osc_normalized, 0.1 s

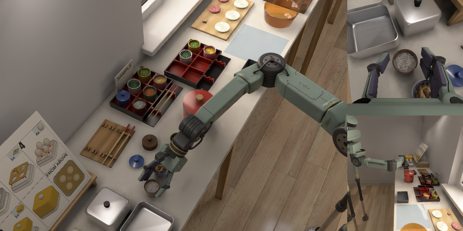R 728 388 53, 22 66 -71, 95 -31 0, 69. Base. Camera 335 884 1247, 32 -52 -79, -84 -54 1

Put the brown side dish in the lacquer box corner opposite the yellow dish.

[0.000, 0.000, 0.000, -0.003, 0.006, 0.007, -0.14, 0.000, 0.000, 0.000]
